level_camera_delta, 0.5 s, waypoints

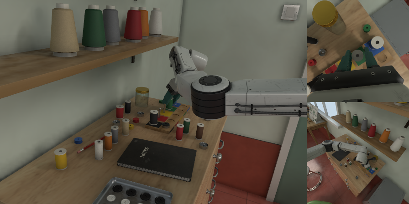R 96 384 1013, -34 87 37, 74 0 67, 40. Base. Camera 1281, 3 36 93, 100 -7 0

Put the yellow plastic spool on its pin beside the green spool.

R500459447502494502500 B500500500
